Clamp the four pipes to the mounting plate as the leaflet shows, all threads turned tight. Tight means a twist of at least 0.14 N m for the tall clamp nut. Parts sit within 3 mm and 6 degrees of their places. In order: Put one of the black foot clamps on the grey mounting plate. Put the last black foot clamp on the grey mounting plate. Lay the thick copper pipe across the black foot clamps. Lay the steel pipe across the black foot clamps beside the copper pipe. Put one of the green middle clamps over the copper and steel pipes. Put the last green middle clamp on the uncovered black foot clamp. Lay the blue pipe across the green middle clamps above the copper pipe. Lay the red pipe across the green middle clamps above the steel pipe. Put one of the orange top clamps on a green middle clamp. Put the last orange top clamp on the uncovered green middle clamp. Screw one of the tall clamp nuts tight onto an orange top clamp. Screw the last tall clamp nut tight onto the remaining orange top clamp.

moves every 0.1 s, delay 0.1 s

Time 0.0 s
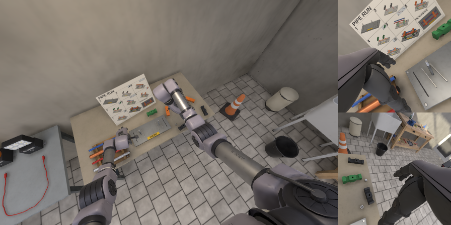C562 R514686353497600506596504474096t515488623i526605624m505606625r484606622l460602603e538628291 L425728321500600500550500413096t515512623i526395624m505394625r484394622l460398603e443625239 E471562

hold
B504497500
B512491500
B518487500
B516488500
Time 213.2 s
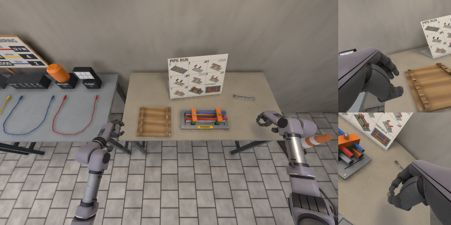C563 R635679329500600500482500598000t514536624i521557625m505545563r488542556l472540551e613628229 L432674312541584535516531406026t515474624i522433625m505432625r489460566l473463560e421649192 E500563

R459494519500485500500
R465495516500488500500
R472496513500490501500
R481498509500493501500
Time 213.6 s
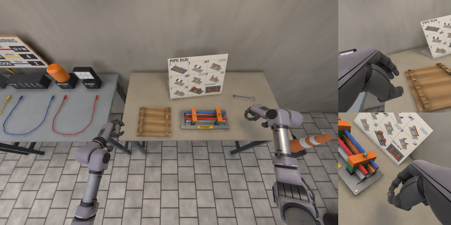C563 R620677335500600500464500593000t514536624i521557625m505545563r488542556l472540551e606631237 L432674312541585535516531406026t515474624i522433625m505432625r489460566l473463560e421649192 E500563

hold
hold
hold
hold
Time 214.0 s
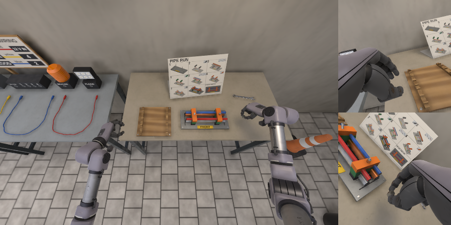C563 R618677336500600500461500592000t514536624i521557625m505545563r488542556l472540551e604631238 L432674312541584535516531406026t515474624i522433625m505432625r489460566l473463560e421649192 E500563

B499502504
B496507517
B493513534
B489520551
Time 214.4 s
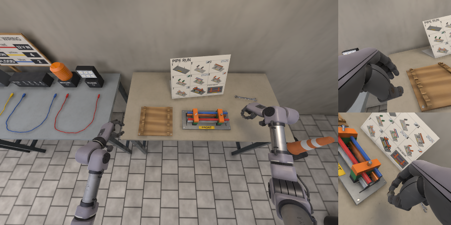C563 R618677336500600500462500592000t514536624i521557625m505545563r488542556l472540551e604631238 L433674312541584535516531406026t515474624i522433625m505432625r489460566l473463560e421649192 E500563

B486524563
B484527569
Rt505513496r500501500l500501499 B484527570
B485525564
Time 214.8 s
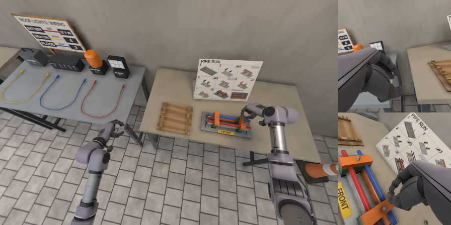C563 R618677336500600500462500592000t514536624i521557625m505545563r488542556l472540551e607631236 L432674312541584535516531406026t515474624i522433625m505432625r489460566l473463560e423649194 E500563

R501499500 B487521555
B491515539
B495508522
hold
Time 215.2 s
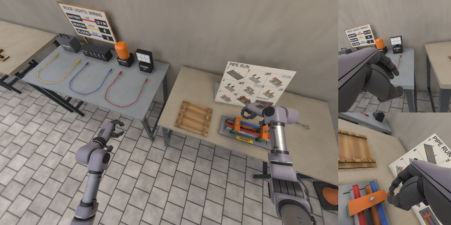C563 R617677336500600500462500592001t516535624i521558625m505545563r488543556l472541551e604631238 L432674312541584535516531406026t515474624i522433625m505432625r489460566l473463560e421648192 E500563

hold
hold
hold
Rt502513495i499486494
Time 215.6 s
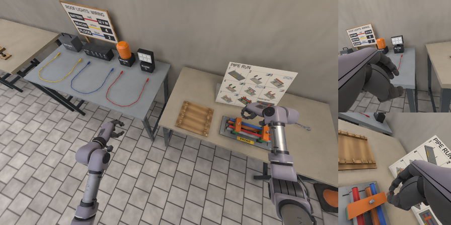C563 R618677336500600500462500592001t516535624i521558625m505545563r488543556l472541550e604631238 L432674312541584535516531406026t515474624i522433625m505432625r489460566l473463560e421649192 E500563

hold
hold
hold
R496503492
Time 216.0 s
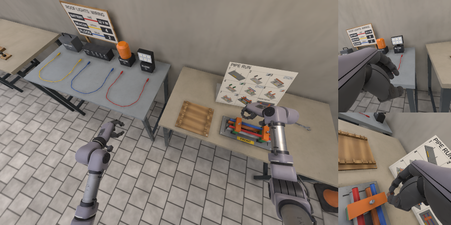C563 R618677336500600500462500592001t515535624i521557625m505545563r488543556l472541550e604631238 L432674312541584535516531406026t515474624i522433625m505432625r489460566l473463560e421649192 E500563

R493507484
R492510480
R493510484
R496509491
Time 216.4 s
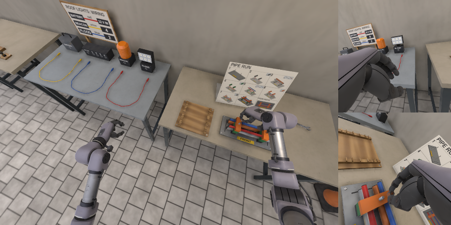C563 R615680330500600500462500592001t515535624i521557625m505545563r488543556l472541550e606634230 L432674312541584535516531406026t515474624i522433625m505432625r489460566l473463560e421649192 E500563

R498508496
R500505500
R500504500
R500504500
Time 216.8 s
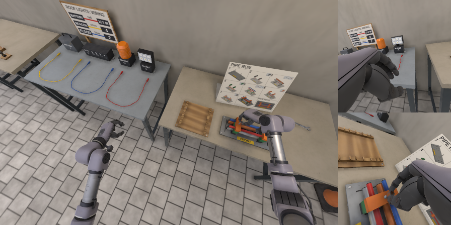C563 R615683329500600500462500592001t515535624i521557625m505545563r488543556l472541550e605634229 L432674312541584535516531406026t515474624i522433625m505432625r489460566l473463560e421649192 E500563

R500505500
hold
hold
hold
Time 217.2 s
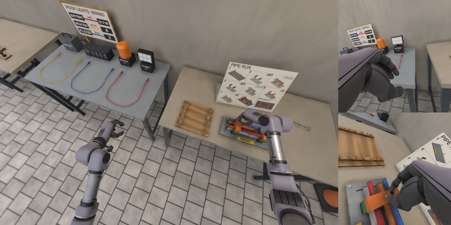C563 R615684329500600500462500592001t515535624i521557625m505545563r488543556l472541550e605635229 L432674312541584535516531406026t515474624i522433625m505432625r489460566l473463560e421649192 E500563

hold
R500503500
R500506500
R500507500
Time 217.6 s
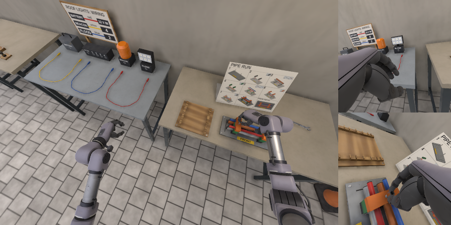C563 R615685329500600500462500592001t515535624i521557625m505545563r488543556l472541550e604635229 L432674312541584535516531406026t515474624i522433625m505432625r489460566l473463560e421649192 E500563

R500505500
R500504500
R500502500500501500500
R500501500500507500500
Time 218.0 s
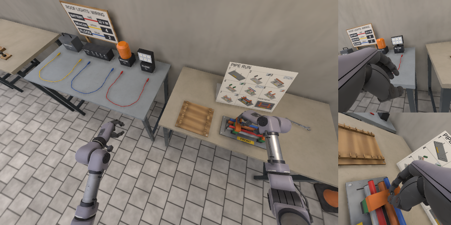C563 R615687329500600500462500593001t515535624i521557625m505545563r488543556l472541550e604635230 L432674312541584535516531406026t515474624i522433625m505432625r489460566l473463560e421649192 E500563

R500501499500513500500
R500501499500518500500
R500500499500519500500
R500500499500519500500
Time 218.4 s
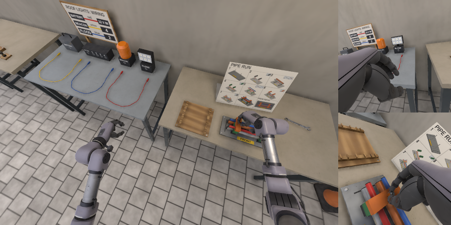C563 R615687329500600500484500599001t515535624i521557625m505545563r488543556l472541550e601638226 L432674312541584535516531406026t515474624i522433625m505432625r489460566l473463560e421649192 E500563

R500501499500519500500
R500501499499520500500
R500501499499520499500
R500500499500519499500
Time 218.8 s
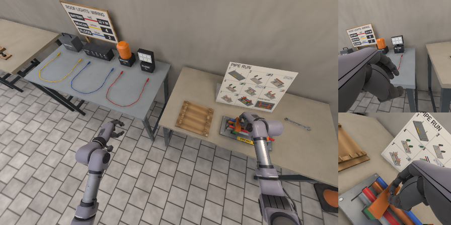C563 R615687328500600500511500599001t515535624i521557625m505545563r488543556l472541550e596641225 L432674312541584535516531406026t515474624i522433625m505432625r489460566l473463560e421649192 E500563

R499501499500519500500
R500501499500518500500
R500500499500515500500
R499501499500509500500
